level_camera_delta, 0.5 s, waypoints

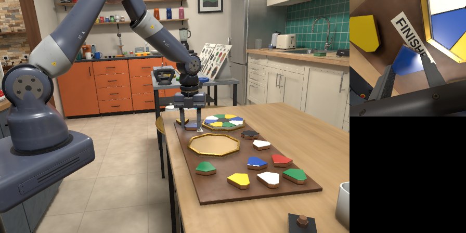R 44 318 881, 0 100 0, 98 0 -20, 48. Base. Camera 348, -2 30 95, 100 5 0

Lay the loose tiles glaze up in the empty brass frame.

R509472486500501500490
